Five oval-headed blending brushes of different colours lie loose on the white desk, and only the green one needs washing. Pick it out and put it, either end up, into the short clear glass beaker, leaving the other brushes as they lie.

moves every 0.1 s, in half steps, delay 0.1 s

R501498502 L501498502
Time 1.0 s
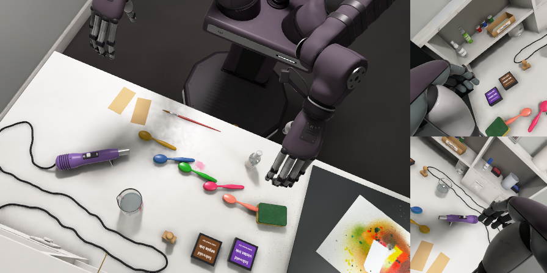C566 R468675394500600500464500407114t515476637i521609641m504609641r487610636l472611618e518594497 L569675316500600500537500593114t515524637i521391641m504391641r487390636l472389618e634598413

Rm500498500 L501498502
Ri498500500m500476498r500488501l500497502
Ri496500500m501444479r501451491l498472508
Ri495500500m502435453r502430464l501433494
Ri496500500m502458448r503444438l505427459
Rm502485466r502475453l506459441
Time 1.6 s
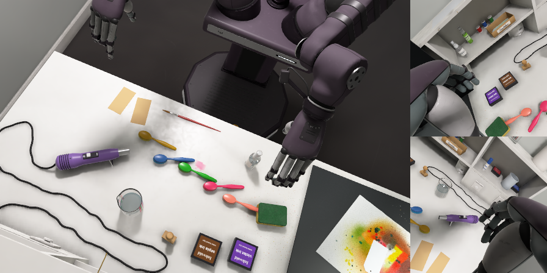C566 R468675394500600500464500407089t515475637i517609641m505550616r489556623l471573625e518594497 L569675316500600500537500593114t515524637i521391641m504391641r487390636l472389618e634598413

Rl504491458
Rm500499495r501500492l502502482
R503498501t500501500i500499500l501501494
R509504495t500511502i500488500r500500496
R518512483t500514502i500488500
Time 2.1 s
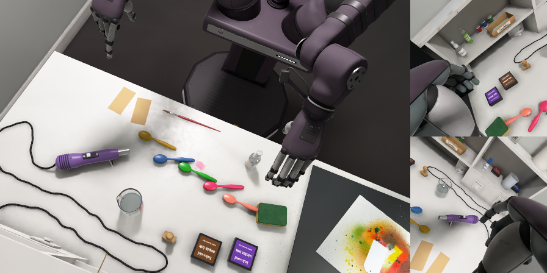C566 R468675394500600500464500407082t515475637i515609641m506535580r491532572l478531564e518594497 L569675316500600500537500593114t515524637i521391641m504391641r487390636l472389618e634598413

R533526465499502498500t500515502i500488500
R547540448i500488500
R558552433499504498500i500488500
R565560424497504499500i500488500
R571566419496506497500t500504498i500488500
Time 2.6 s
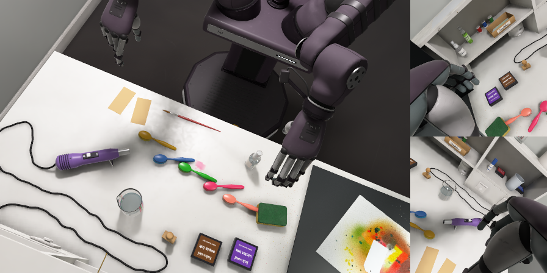C566 R474681386501600500462501407052t515494642i515588641m506535580r491532570l478532563e516595492 L569675316500600500537500593114t515524637i521391641m504391641r487390636l472389618e634598413

R575570417495506496500t500509499i500488500
R575572417495508496500t500511500i500489500
R573572418495508496500t500511500i500495500
R571574419495508496500t500509500i500497500
R568576418494510494500t500507500
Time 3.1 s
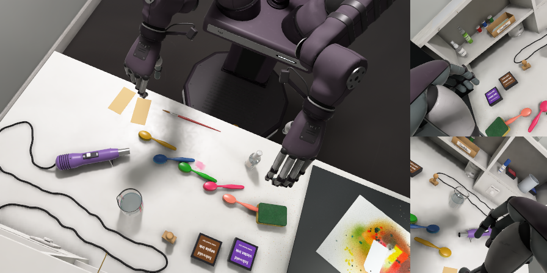C566 R489696368503600499458500409032t515506640i515570641m506535580r491532570l478532563e509598476 L569675316500600500537500593114t515524637i521391641m504391641r487390636l472389618e634598413

R567578419494510494500t500498500i500498500
R563580421494512494500t500504500i501490498m500500498r500501498l500500498
R561582422494512494500t500502500i500501500m501500500r500501500l500499500
R560584423494514494500t500504500m500500501l500500501
R557588426493514492500m500500501r500500501l500500501
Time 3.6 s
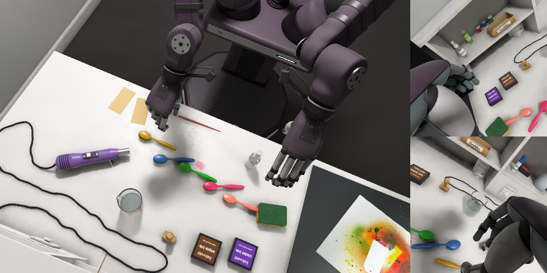C566 R504714350507600496451500413022t515513640i516564640m507535579r491533569l478532562e505606454 L569675316500600500537500593114t515524637i521391641m504391641r487390636l472389618e634598414

R555592430493514492500i500501500
R545594438493514492500
R539590446496512493500
R528582459497510495500
R518570471495508496500
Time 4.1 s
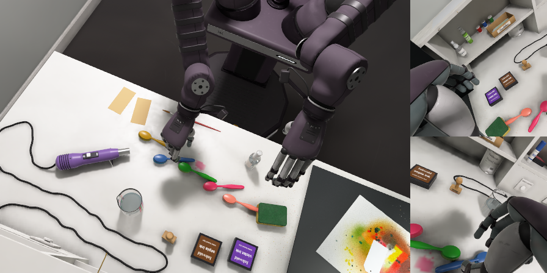C566 R515734335512599492443500418023t515514640i515569641m507535580r491533570l478532563e502622434 L569675316500600500537500593114t515524637i521391641m504391641r487390636l472389618e634598414

R511558482
R504544491
R503530496
hold
R500504500
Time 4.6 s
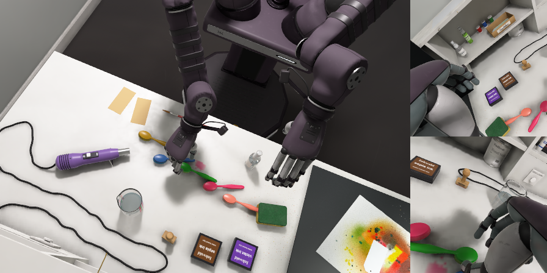C566 R518746330514598489440500420023t515514640i515569641m507535580r491533570l478532563e500632426 L569675316500600500537500593114t515524637i521391641m504391641r487390636l472389618e634598414

hold
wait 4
R500496504
hold
hold
hold
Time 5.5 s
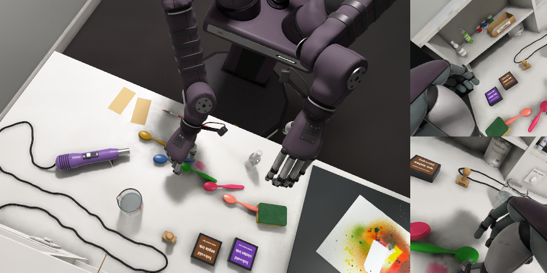C566 R518747330514598489440500420023t515514640i515569641m507535580r491533570l478532563e500633426 L569675316500600500537500593114t515524637i521391641m504391641r487390636l472389618e634598414

R500500500
R502506499
R503516498502500499500
R502526499
R501532497
R499530498
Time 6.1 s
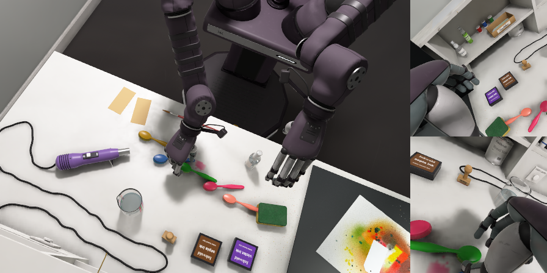C566 R518750330514598490440500420023t515514640i515569641m507535580r491533570l478532563e500635425 L569675316500600500537500593114t515524637i521391641m504391641r487390636l472389618e634598414

R499524498
R500516500
R501512502
hold
hold
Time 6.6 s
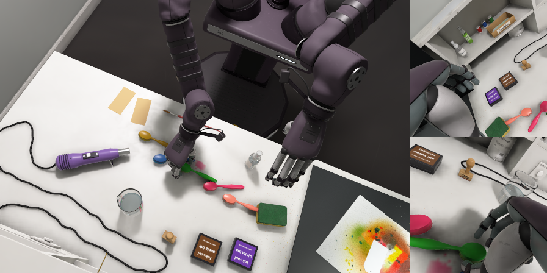C566 R518755330514598490440501420023t515514640i515569641m507535580r491533570l478532563e498639423 L569675316500600500537500593114t515524637i521391641m504391641r487390636l472389618e634598414

hold
R501500502t500506500i500495500
hold
Rt500505500i500495500
Rt500505500i500495500
Ri500495500
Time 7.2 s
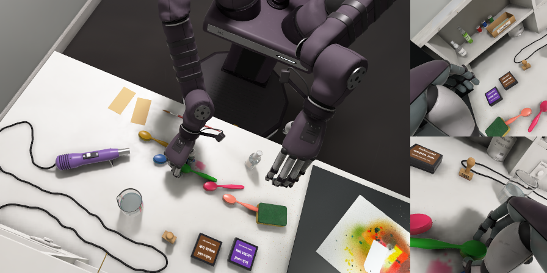C566 R518755330514598490440501420015t515520640i515564641m507535580r491533570l478532563e498639423 L569675316500600500537500593114t515524637i521391641m504391641r487390636l472389618e634598414

Rt500501499i500498499
Rt500506499i501494498m500500498r500500498l500500498
R501500502t500510497i501490496m500500496r500500496l500500497
Rt500512497i501489496m500500496l500500497
Rt501512497i501488496m500500496r500500496l500501497
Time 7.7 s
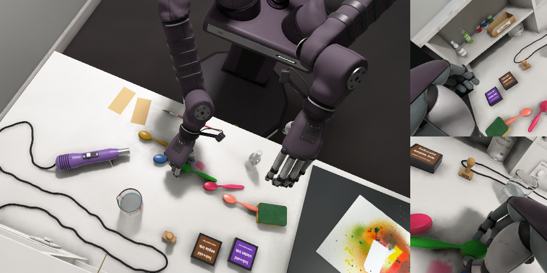C566 R518755330514598490440501420012t515521639i515562640m507535577r491533567l478532560e498639423 L569675316500600500537500593114t515524637i521391641m504391641r487390636l472389618e634598414

Rt501512498m500500496r500501496l500501497
R501496502m500500496l500501497
R502484503i501489497m500500496r500501497l500501497
R503468505m500500496r500501497l500501497e516472507
R507442508e520452516
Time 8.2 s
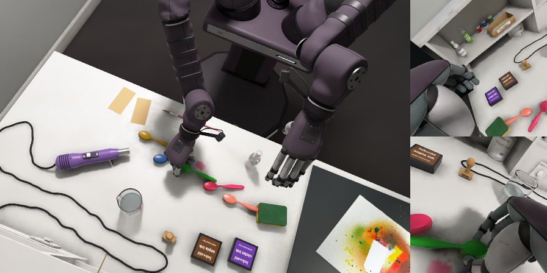C566 R518754330514598490440501420011t515522639i515562640m507535570r491534562l478533555e498639423 L569675316500600500537500593114t515524637i521391641m504391641r487390636l472389618e634598414

R509418511501500502500t501511498m500501497r500501497l500501498
R509390511502500508500
R509374511503498517500
R507368505505498529500m500502499r500501499l499501499
R505374502507496537500
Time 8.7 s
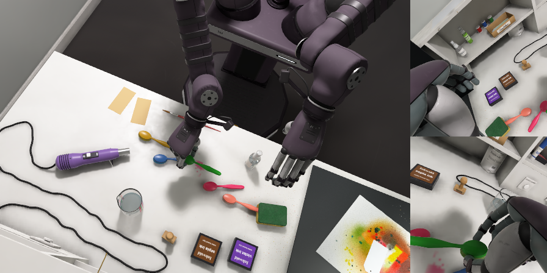C566 R519734331509599491440498420012t515522639i515562640m507536567r491535558l478534553e504625429 L569675316500600500537500593114t515524637i521391641m504391641r487390636l472389618e634598414

R502388495509494545500
R496404489510494547500
R493420483510494550500
R489430481509496548500
R485442478509496548500
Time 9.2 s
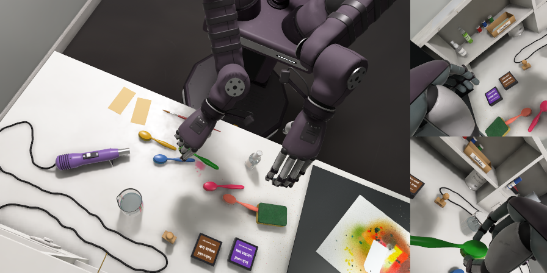C566 R517713329477597496447484417013t515522639i515562640m507538566r491536558l477535552e517614432 L569675316500600500537500593114t515524637i521391641m504391641r487390636l472389618e634598414

R481452474509496548500
R479462471509494548500
R475468468507494549500
R471474466507494549500
R466480464507494549500
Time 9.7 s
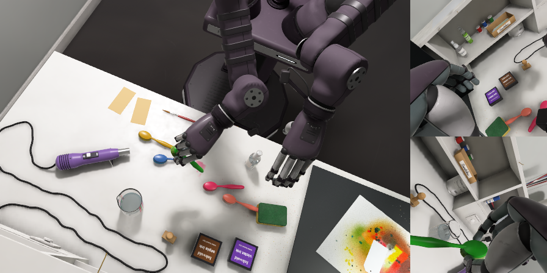C566 R510703323444583501458473414013t515522639i515562640m507538566r491536558l477535552e525616426 L569675316500600500537500593114t515524637i521391641m504391641r487390636l472389618e634598414

R461486460509494548500
R454492455509494548500
R446500450509494548500
R439506445506494547500
R437512446506494543500
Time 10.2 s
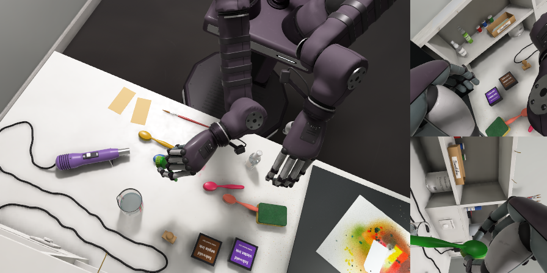C566 R499700314419558503472466410013t515522639i515562640m507538566r491536558l477535552e531625417 L569675316500600500537500593114t515524637i521391641m504391641r487390636l472389618e634598414

R439514449504496535500
R449514458503496526500
R462510469501496518500
R476506482
R487502493500498504500
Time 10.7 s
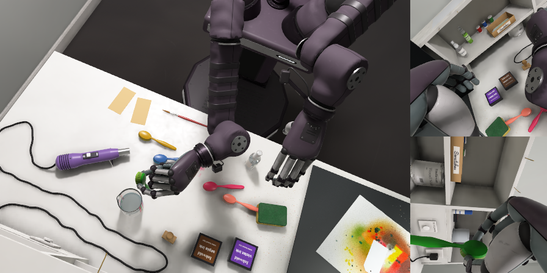C566 R488702303408539502482464408013t515522639i515562640m507538566r491536558l477535552e533639408 L569675316500600500537500593114t515524637i521391641m504391641r487390636l472389618e634598414

hold
hold
hold
R488496500
R475496496
R458502491
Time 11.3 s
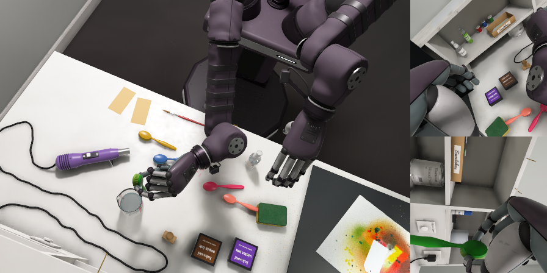C566 R486702303408538502483464408013t515522639i515562640m507538566r491536558l477535552e533640408 L569675316500600500537500593114t515524637i521391641m504391641r487390636l472389618e634598414

R450514489
R455534489
R468552493
R485564494
R495568496
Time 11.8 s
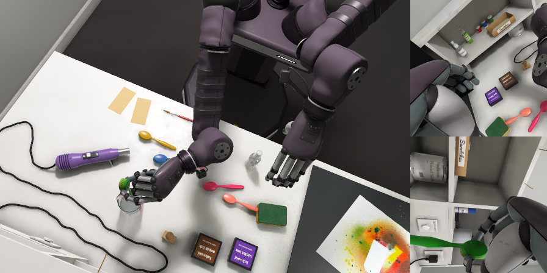C566 R478707300408538502483465408013t515522639i515562640m507538566r491536558l477535552e530646406 L569675316500600500537500593114t515524637i521391641m504391641r487390636l472389618e634598414

R501570497
R503570498
R503564501
R504554500
R503544501
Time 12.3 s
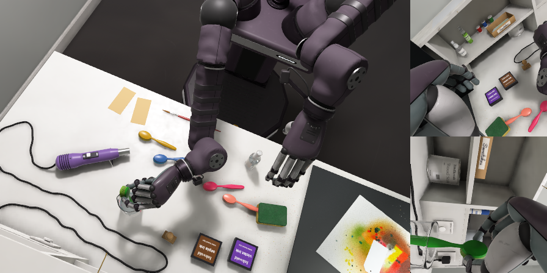C566 R477722299408538502483464408013t515522639i515562640m507538566r491536558l477535552e530657402 L569675316500600500537500593114t515524637i521391641m504391641r487390636l472389618e634598414

R503532501
R503524501
R503514501
R501508502
hold
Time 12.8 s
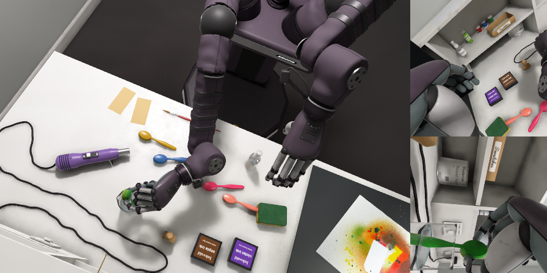C566 R478729299408538502483464408013t515522639i515562640m507538566r491536558l477535552e531663401 L569675316500600500537500593114t515524637i521391641m504391641r487390636l472389618e634598414

hold
hold
R501498502t500508498i501491497
R504498503t500503499i500497499
Rt500499500i500501500
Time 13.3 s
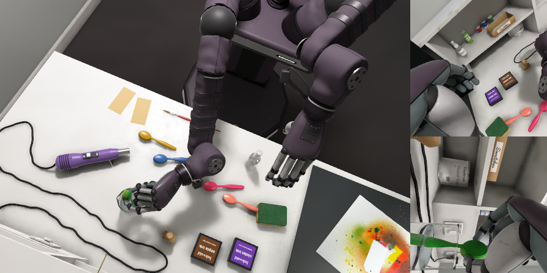C566 R478730299408538502483464408013t515522639i515562640m507538566r491536558l477535552e531663401 L569675316500600500537500593114t515524637i521391641m504391641r487390636l472389618e634598414

Rt500497500i500503500
R501496502t500495500i500505500
R504496503t500485500i500514500m500498506r500498505l501498504
R510492501t500488500i500512500m500497509r500496508l501497507
R520488503t500493500m500498509r500497508l501497507
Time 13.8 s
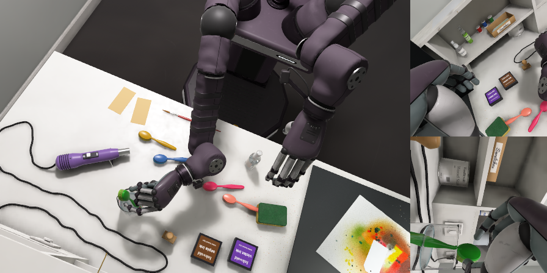C566 R478730299408538502483464408025t515514639i515570641m507537568r491535559l477535553e531663401 L569675316500600500537500593114t515524637i521391641m504391641r487390636l472389618e634598414

R535478505m500500507r500499506l500499505
R551468508r500500504l500500503e517476502
R563450515m500500503r500500503l500500502e518456508
R572438522
R571424529
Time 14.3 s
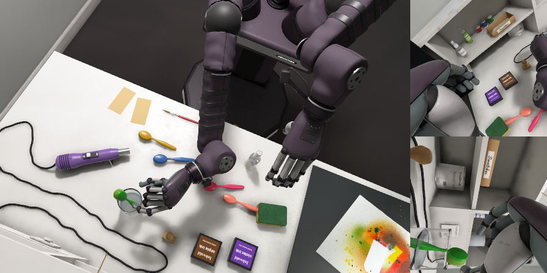C566 R486725300408538502484464408034t515507639i515577640m507535579r491532569l478532562e534658401 L569675316500600500537500593114t515524637i521391641m504391641r487390636l472389618e634598414

R565422534
R554426534
R540438530
R523460521
hold
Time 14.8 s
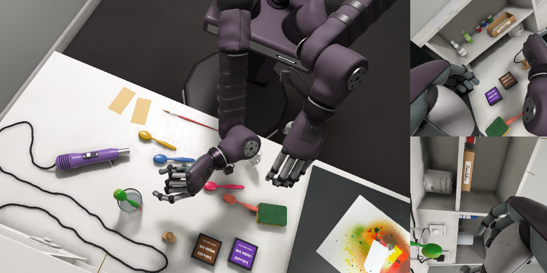C566 R499710306408538501484464408034t515507639i515577640m507535580r491532570l478532562e538643406 L569675316500600500537500593114t515524637i521391641m504391641r487390636l472389618e634598414

hold
hold
hold
hold
hold
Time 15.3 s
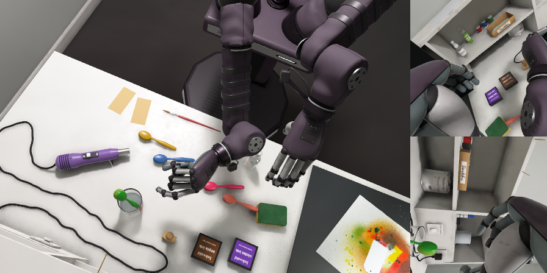C566 R501708307408538502483464408034t515507639i515577640m507535580r491532570l478532562e538640407 L569675316500600500537500593114t515524637i521391641m504391641r487390636l472389618e634598414

hold
hold
hold
hold
hold
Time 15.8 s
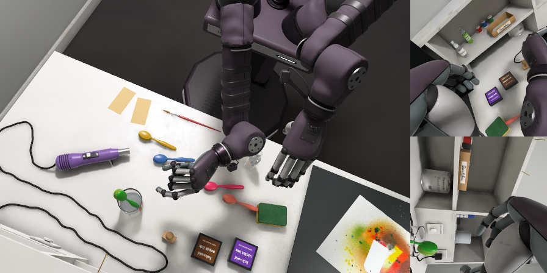C566 R501708307408538502483464408034t515507639i515577640m507535580r491532570l478532562e539640407 L569675316500600500537500593114t515524637i521391641m504391641r487390636l472389618e634598414

done
